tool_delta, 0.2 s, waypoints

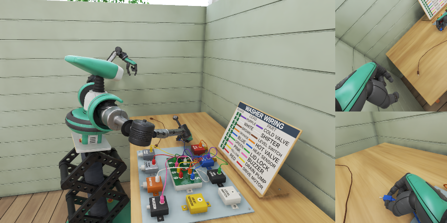R 75 568 1138, -45 74 51, 75 -1 67, 2, tips 16 34 124, 17 58 126, 7 44 70, -10 40 62, -21 40 57. L -297 215 1646, 0 100 -1, -100 0 2, 16, tips 15 -25 124, 16 -68 125, 7 -43 74, -10 -40 65, -21 -39 60. Base. Camera 594, 0 32 95, 100 0 0

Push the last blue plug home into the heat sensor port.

R513486460502490497498t500508498i501491497m500500497r500500497l500500499 L500500500500500500499t500499500i500500500m500500500r500500500l500500500 B500500500
